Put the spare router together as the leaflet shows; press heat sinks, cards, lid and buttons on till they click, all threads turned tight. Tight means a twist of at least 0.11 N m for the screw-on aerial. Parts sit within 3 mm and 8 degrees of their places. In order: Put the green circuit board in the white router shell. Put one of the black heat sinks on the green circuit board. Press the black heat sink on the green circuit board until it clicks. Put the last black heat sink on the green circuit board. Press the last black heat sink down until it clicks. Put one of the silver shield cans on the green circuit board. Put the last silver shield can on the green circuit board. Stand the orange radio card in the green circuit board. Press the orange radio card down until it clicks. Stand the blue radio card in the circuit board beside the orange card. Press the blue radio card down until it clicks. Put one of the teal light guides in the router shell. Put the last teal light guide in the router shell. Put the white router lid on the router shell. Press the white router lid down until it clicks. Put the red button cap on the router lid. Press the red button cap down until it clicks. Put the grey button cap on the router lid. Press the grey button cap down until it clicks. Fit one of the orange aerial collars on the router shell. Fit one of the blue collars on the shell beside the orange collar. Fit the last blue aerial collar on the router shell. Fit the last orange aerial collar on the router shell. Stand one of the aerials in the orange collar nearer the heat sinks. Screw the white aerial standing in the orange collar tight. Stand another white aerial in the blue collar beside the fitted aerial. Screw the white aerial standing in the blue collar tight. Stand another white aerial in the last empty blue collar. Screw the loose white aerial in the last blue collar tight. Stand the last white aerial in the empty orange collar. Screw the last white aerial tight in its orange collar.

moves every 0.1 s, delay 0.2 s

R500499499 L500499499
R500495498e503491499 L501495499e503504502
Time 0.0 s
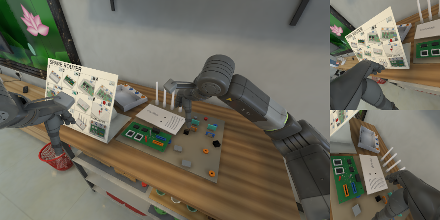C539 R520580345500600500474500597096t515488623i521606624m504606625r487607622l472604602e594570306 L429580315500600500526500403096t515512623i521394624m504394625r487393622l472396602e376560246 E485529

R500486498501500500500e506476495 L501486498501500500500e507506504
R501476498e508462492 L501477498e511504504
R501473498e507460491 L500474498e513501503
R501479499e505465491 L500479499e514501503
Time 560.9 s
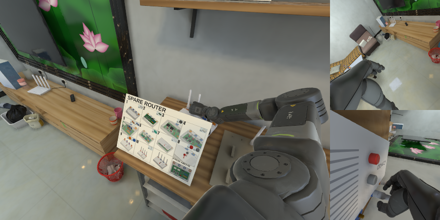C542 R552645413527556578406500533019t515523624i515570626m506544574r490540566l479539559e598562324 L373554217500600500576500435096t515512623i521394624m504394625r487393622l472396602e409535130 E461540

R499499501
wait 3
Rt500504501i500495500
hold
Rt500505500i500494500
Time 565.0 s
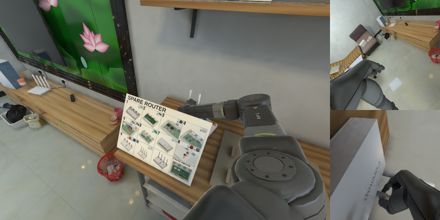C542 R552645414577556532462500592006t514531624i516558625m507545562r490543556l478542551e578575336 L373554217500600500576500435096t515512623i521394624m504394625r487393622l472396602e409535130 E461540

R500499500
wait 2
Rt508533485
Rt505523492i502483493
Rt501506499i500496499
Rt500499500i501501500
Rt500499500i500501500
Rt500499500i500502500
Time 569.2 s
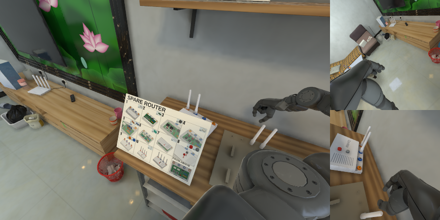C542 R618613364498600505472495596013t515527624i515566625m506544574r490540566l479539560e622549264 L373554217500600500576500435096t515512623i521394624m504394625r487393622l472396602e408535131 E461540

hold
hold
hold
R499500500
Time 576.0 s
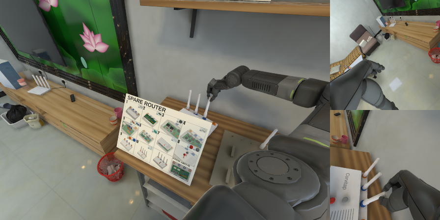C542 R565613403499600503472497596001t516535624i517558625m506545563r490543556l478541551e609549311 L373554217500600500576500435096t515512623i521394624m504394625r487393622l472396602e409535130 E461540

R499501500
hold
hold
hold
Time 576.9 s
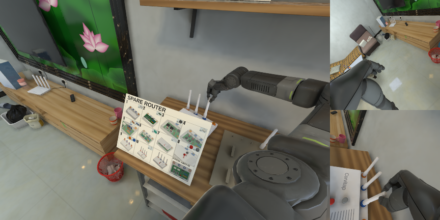C542 R565614403499600503478497598001t517536624i517558625m506545563r490543556l478541551e609549312 L373554217500600500576500435096t515512623i521394624m504394625r487393622l472396602e409535130 E461540

R499501500500512500500
R499500500500508500500t500511496
hold
hold
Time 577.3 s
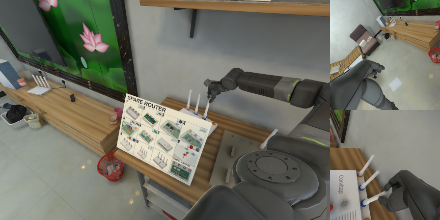C542 R565615403499600503495497600001t517536624i516558625m506545563r490543556l478541551e608549312 L373554217500600500576500435096t515512623i521394624m504394625r487393622l472396602e409535130 E461540

hold
R499499501
hold
hold
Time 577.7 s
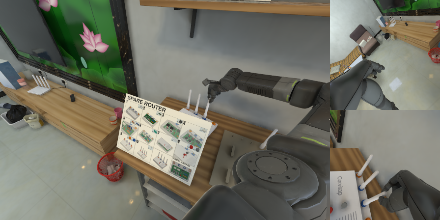C542 R565615403499600503496497600001t516535624i517558625m506545563r490543556l478541551e608549312 L373554217500600500576500435096t515512623i521394624m504394625r487393622l472396602e409535130 E461540

hold
hold
Rt501508497i501492497m500500501r500500501l500500501
Rt500497500i500503500m500500502r500499502
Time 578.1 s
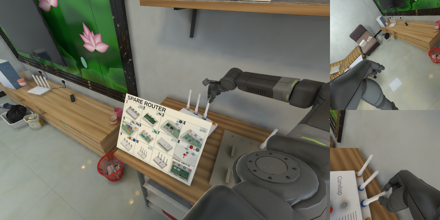C542 R565615403499600503496497600001t516535624i517557625m506545563r490543556l478541551e608549312 L373554217500600500576500435096t515512623i521394624m504394625r487393622l472396602e409535130 E461540

Rt499495500i500505500m500500503r500499502l500499502
Rt496497500i504504500r500499502l501499502
Rt492500500i508500500m500500502r500500502
R499500500t490504500i510496500m500500502l501500502
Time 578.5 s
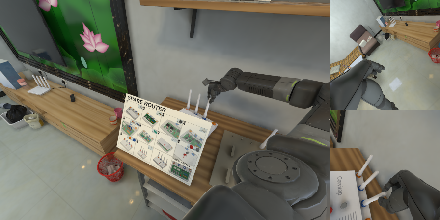C542 R565615403499600503496497600006t516532624i517561625m506545565r490542558l478541553e608549312 L373554217500600500576500435096t515512623i521394624m504394625r487393622l472396602e409535130 E461540

Rt492506500i507495500r500500501
Rt499507499i502493499m500500502r500500501
Rt505510499i496490498r500500501l500500501
Rt509512498i494488496
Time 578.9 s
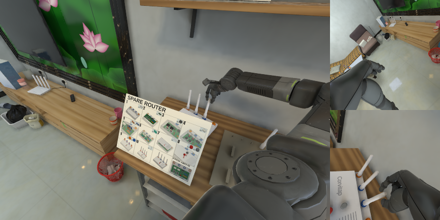C542 R565615403499600503496497600000t505537624i527556625m506545568r490542560l479540555e608549312 L373554217500600500576500435096t515512623i521394624m504394625r487393622l472396602e409535130 E461540

Rt510507499i495491497r500500501
Ri496492497
Rt510507498
Rt510508497i497491496m500500501
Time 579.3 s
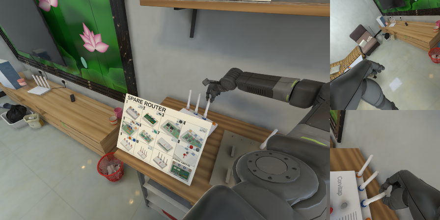C542 R565615403499600503496497600000t508539624i524555625m506545569r490542561l478540556e608549312 L373554217500600500576500435096t515512623i521394624m504394625r487393622l472396602e409535130 E461540

Rt510509497i496490496l500500501
Rt510510496i496489495
Rt510512496
hold
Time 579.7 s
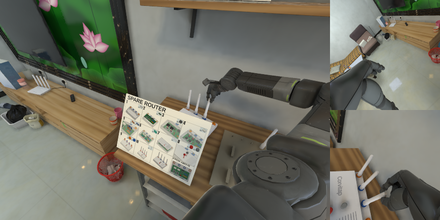C542 R565615403499600503496497600000t511537624i520556626m506545569r490542561l478540556e608549312 L373554217500600500576500435096t515512623i521394624m504394625r487393622l472396602e409535130 E461540

hold
Rt504500500i499501500
Rt504497500i499504500
Rt503495500i498505500
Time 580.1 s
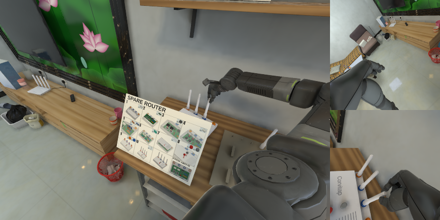C542 R565615403499600503496497600001t515535624i517558626m506545570r490542561l478540557e608549312 L373554217500600500576500435096t515512623i521394624m504394625r487393622l472396602e409535130 E461540

Rt500496499i501503499
Rt493499500i506501500
Rt488503500i510498500
Rt488505500i510495500
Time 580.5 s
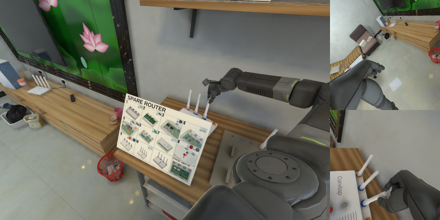C542 R565615403499600503496497600008t516531624i518562625m506545570r490542561l478540557e608549312 L373554217500600500576500435096t515512623i521394624m504394625r487393622l472396602e409535130 E461540

Rt494507499i505494499
Rt503509499i499491499r500500501
Rt509512498i495488497
Rt509511498i494488497
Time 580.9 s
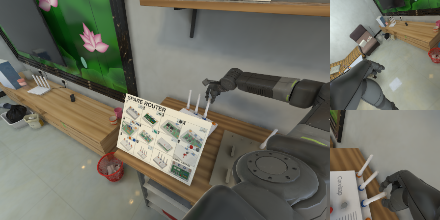C542 R565615403499600503496497600000t506538624i527555625m506545570r490542562l478540557e608549312 L373554217500600500576500435096t515512623i521394624m504394625r487393622l472396602e409535130 E461540

Rt510507499i496492497
Rt510507498i496492496
hold
Rt510509497i496490496
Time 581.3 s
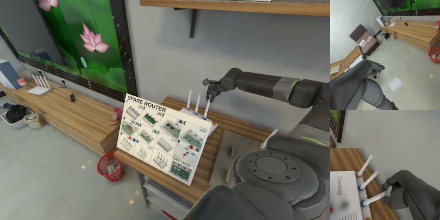C542 R565615403499600503496497600000t508539624i524554626m506545570r490542562l478540557e608549312 L373554217500600500576500435096t515512623i521394624m504394625r487393622l472396602e409535130 E461540

Rt510510496
Rt510511496i497489496
Rt510512495i498488495
hold
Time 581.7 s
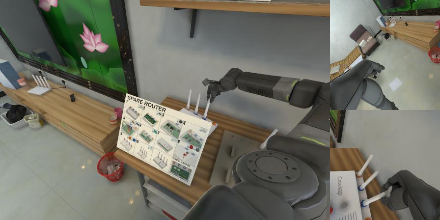C542 R565615403499600503496497600000t511537624i519557626m506545570r490542562l478540557e608549312 L373554217500600500576500435096t515512623i521394624m504394625r487393622l472396602e409535130 E461540

hold
Rt504498500i499503500
Rt504495500i499505500
Rt502496500
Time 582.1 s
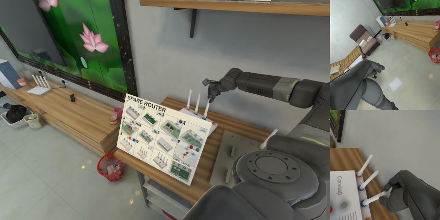C542 R565615403499600503496497600001t516535624i517557626m506545570r490542562l478540557e608549312 L373554217500600500576500435096t515512623i521394624m504394625r487393622l472396602e409535130 E461540

Rt496498500i504503500
Rt489501500i508499500
Rt487504500i511496500
Rt491506500i507494500
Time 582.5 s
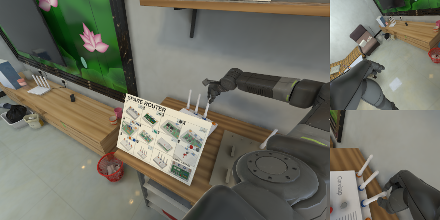C542 R565615403499600503496497600007t513531624i520562626m506545570r490542562l478540557e608549312 L373554217500600500576500435096t515512623i521394624m504394625r487393622l472396602e409535130 E461540

Rt499508499i501492499
Rt507511498i496489497
Rt510512498i495488496
Rt510507499i496491497
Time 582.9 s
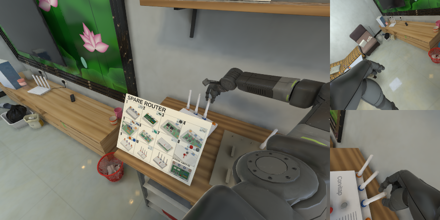C542 R565615403499600503496497600000t507539624i526554625m506545570r490542562l478540557e608549312 L373554217500600500576500435096t515512623i521394624m504394625r487393622l472396602e409535130 E461540

Ri496492497
Rt510507498i496491496
Rt510508497i496491496
Rt510509496i496490495
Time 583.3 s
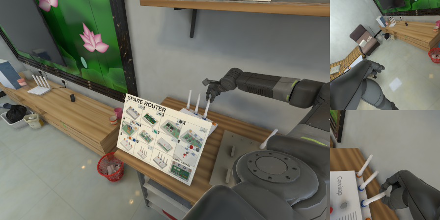C542 R565615403499600503496497600000t509539624i523555626m506545570r490542562l478540557e608549312 L373554217500600500576500435096t515512623i521394624m504394625r487393622l472396602e409535130 E461540

Rt510510496i496489495
hold
Rt509512496
hold
